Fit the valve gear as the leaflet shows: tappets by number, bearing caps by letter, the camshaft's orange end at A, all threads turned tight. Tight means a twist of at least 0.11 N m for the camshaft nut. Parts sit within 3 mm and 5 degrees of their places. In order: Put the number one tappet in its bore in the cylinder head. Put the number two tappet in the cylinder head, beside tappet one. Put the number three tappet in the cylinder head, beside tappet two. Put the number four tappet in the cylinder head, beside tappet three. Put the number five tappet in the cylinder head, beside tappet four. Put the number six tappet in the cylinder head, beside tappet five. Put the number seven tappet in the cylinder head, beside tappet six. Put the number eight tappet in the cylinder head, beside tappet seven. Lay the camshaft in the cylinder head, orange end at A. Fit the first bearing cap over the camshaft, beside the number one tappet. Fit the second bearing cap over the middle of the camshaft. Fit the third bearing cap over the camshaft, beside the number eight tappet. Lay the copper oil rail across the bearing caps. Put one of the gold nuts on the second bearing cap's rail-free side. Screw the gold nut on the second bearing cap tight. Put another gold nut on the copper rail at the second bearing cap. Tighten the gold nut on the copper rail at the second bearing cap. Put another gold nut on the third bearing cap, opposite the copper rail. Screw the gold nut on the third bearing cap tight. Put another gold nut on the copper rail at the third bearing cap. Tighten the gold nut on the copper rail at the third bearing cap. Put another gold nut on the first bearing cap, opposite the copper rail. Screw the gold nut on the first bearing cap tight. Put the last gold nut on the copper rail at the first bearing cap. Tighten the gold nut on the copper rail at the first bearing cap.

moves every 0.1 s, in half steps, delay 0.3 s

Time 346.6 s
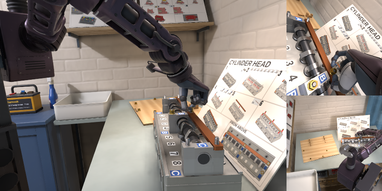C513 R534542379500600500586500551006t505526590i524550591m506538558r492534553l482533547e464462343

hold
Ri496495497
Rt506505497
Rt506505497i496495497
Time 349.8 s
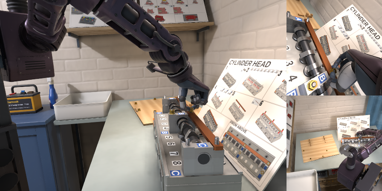C513 R534542379500600500586500551003t514527591i516549592m506538558r492534553l482533547e464462343

Rt492500500i507499500
Rt490501500i509497500
Rt492503500i506496500
Rt498504500i502495500
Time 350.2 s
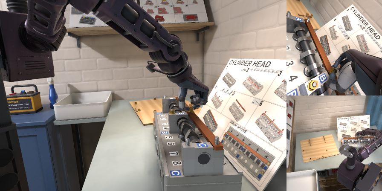C513 R534542379500600500586500551008t514525590i517554591m506538558r492534553l482533547e464462343

Rt503507499i497493499
Rt505508498i495492497
Rt506506499i496494498
R500500503
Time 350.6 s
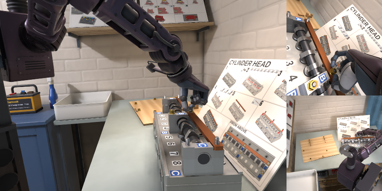C513 R534542379500600500586500551003t505528590i524549591m506538558r492534553l482533547e464462343

Rt506505498
Rt506505497i497495497
Rt506505497i496495497
Rt507506497
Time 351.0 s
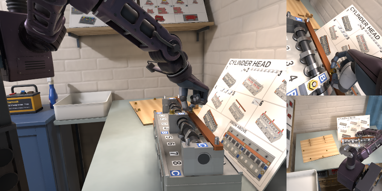C513 R534541379500600500586500551001t508529591i522547592m506538558r492534553l482533547e464462343

Ri496495497
Rt505507497
Rt504507497
Rt502499499i499501499
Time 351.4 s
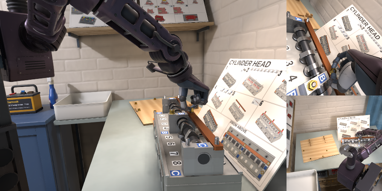C513 R534542379500600500586500551003t512527591i519548592m506538558r492534553l482533547e464462343

Rt501498499i499504499
Rt500497499i499505499
Rt498498500i502503500
Rt494499500i506501500
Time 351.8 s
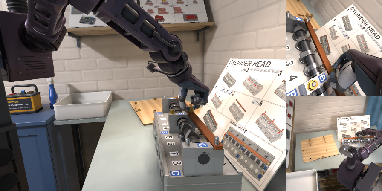C513 R534542379500600500586500551004t515527590i515549592m506538558r492534553l482533547e464462343

Rt491501500i509498500
Rt491502500i508497500
Rt495504500i503495500
Rt501506500i499493499
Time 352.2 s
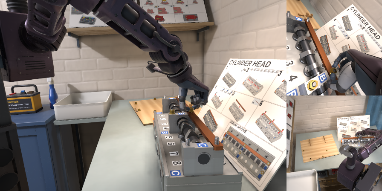C513 R534542379500600500586500551008t512525590i519553592m506538558r492534553l482533547e464462343

Rt505508499i496491498
Rt506506499i495493498
hold
Rt505505498i496495497
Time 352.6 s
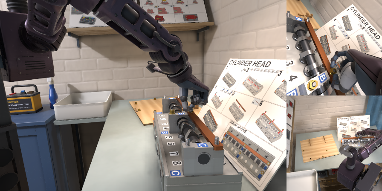C513 R534542379500600500586500551001t506529590i523547591m506538558r492534553l482533547e464462343

Rt506505497i497495496
Rt506506497
Rt507506496i497495496
hold
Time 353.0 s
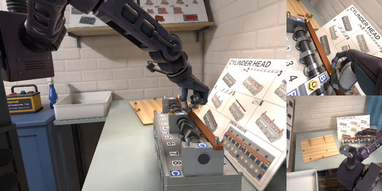C513 R534542379500600500586500551001t508528591i521547593m506538558r492534553l482533547e464462343

Rt506506497i497494497
hold
Rt502500499i498500499
Rt501498499i499503499
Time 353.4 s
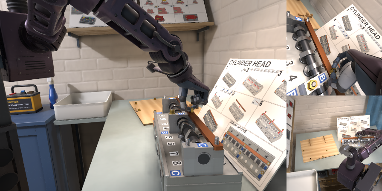C513 R534542379500600500586500551003t513527591i518549592m506538558r492534553l482533547e464462343

Rt501497499i499505499
Rt499498500i500504500
Rt495499500i504502500
Rt492501500i508499500
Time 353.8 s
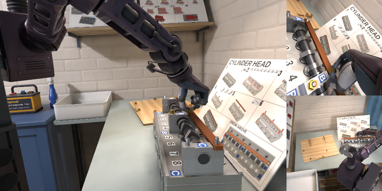C513 R534542379500600500586500551006t515526590i515551592m506538558r492534553l482533547e464462343

Rt490502500i509496500
Rt493503500i505496500
Rt498505499i500494499
Rt504507499i497492498
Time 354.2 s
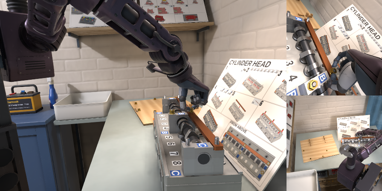C513 R534542379500600500586500551008t510525590i521553592m506538558r492534553l482533547e464462343

Rt506508498i495492497
Rt506505499
Rt506505499
Rt507505498i497495497
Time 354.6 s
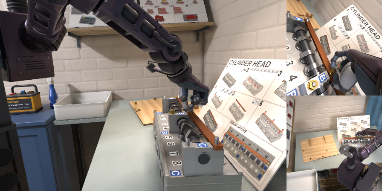C513 R534542379500600500586500551000t506530590i523546591m506538558r492534553l482533547e464462343

Ri497495497
Rt507505497i496495497
Rt507505497
Ri497494497
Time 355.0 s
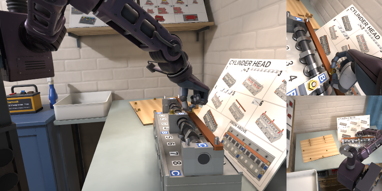C513 R534542379500600500586500551001t508529591i521547592m506538558r492534553l482533547e464462343

Rt505506497
Ri499494497
Rt502499499i499501499
Rt502498499i499504499
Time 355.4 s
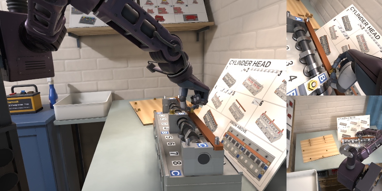C513 R534542379500600500586500551003t513527591i517549592m506538558r492534553l482533547e464462343

Rt501497499i500505499
Rt497498500i502503500
Rt493499500i507500500
Rt490501500i509497500
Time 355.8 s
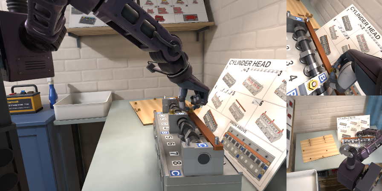C513 R534542379499600500586500551006t516526590i515551592m506538558r492534553l482533547e464462343

Rt491502500
Rt496504500i502495500
Rt502507500i498493499
Rt505509499i495492498
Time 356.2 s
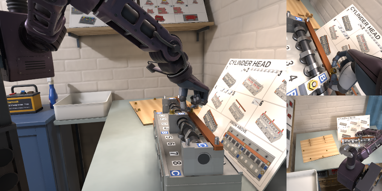C513 R534542379500600500586500551007t508525590i523551592m506538558r492534553l482533547e464462343

Rt506506499
Rt506505498
Ri497495497
Rt506505497
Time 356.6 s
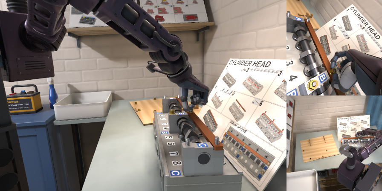C513 R534542379500600500586500551000t506529590i522546592m506538558r492534553l482533547e464462343

Rt506505497i496495497
Rt507506497
hold
Rt505506497i498494497
